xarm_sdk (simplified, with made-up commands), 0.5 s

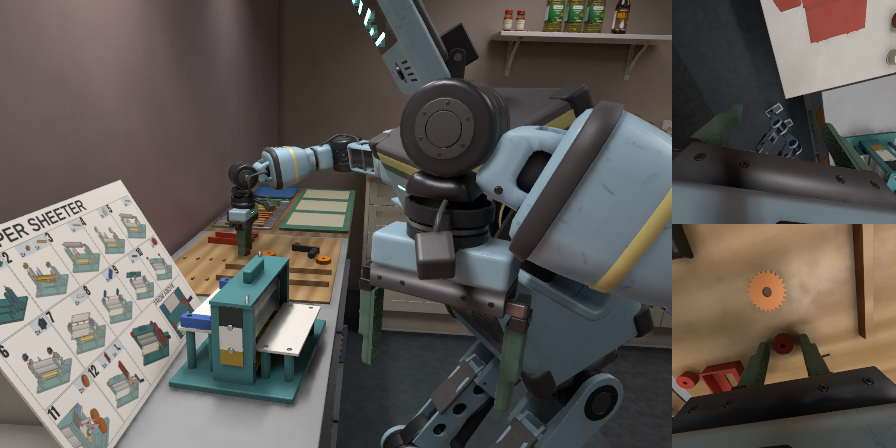R 439 -544 30, -1 0 -100, 39 92 0, 42. L 329 418 240, 0 0 -100, 70 -71 -1, 110. Base. Camera 506 747 471, -24 -93 -27, -97 24 3
right.set_servo_cartesian([438.7, -544.2, 30.3, -179.9, -0.3, 156.8])
right.set_gripper_position(328)
left.set_servo_cartesian([328.8, 418.1, 239.6, -179.7, 0.0, 44.8])
left.set_gripper_position(850)
base.move(0.0, 0.0, 0.0)

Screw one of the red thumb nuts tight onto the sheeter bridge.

right.set_servo_cartesian([438.5, -544.1, 26.2, -179.9, -0.3, 156.8])
right.set_gripper_position(165)
left.set_servo_cartesian([328.9, 418.3, 239.5, -179.7, 0.0, 44.8])
base.move(0.1, 0.1, 0.0)
